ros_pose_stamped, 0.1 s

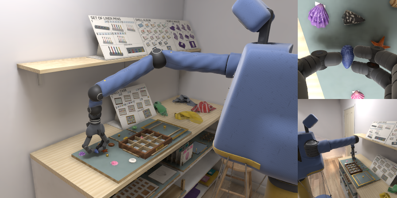R 822 203 48, 1 1 -100, -28 -96 -1, 16, tips 0 -21 159, 15 19 160, -15 18 159. Base. Camera -80 1105 772, 50 -81 -30, -85 -53 3
pose: {position: {x: 0.8223, y: 0.2030, z: 0.0479}, orientation: {x: -0.990, y: 0.144, z: -0.003, w: 0.006}}
gripper: {position: 0.0165}
thumb: {thumb_x: 0.0000, thumb_y: -0.0205, thumb_z: 0.1585}
index: {index_x: 0.0152, index_y: 0.0191, index_z: 0.1602}
middle: {middle_x: -0.0152, middle_y: 0.0178, middle_z: 0.1594}
base: {forward: 0.0000, left: 0.0000, turn_left: 0.000}

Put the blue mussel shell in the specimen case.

pose: {position: {x: 0.8168, y: 0.1914, z: 0.0497}, orientation: {x: -0.979, y: 0.203, z: -0.003, w: 0.006}}
gripper: {position: 0.0016}
thumb: {thumb_x: 0.0000, thumb_y: -0.0175, thumb_z: 0.1571}
index: {index_x: 0.0152, index_y: 0.0162, index_z: 0.1584}
middle: {middle_x: -0.0152, middle_y: 0.0159, middle_z: 0.1588}
